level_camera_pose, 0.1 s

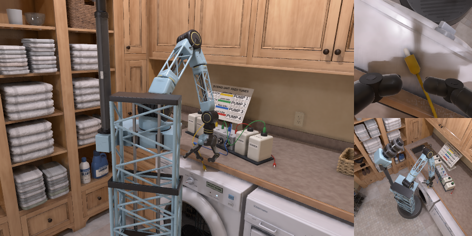R 194 692 1505, -6 100 -7, -95 -3 31, 25, tips 0 -25 158, 30 125 157, 0 23 160, -30 125 156. Base. Camera 1669, 1 27 96, 100 -2 0
R548673626494600493405497531025t500500500i500500500m500500500r500500500 B500500500

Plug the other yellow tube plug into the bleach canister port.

R548678626495600494404497526025
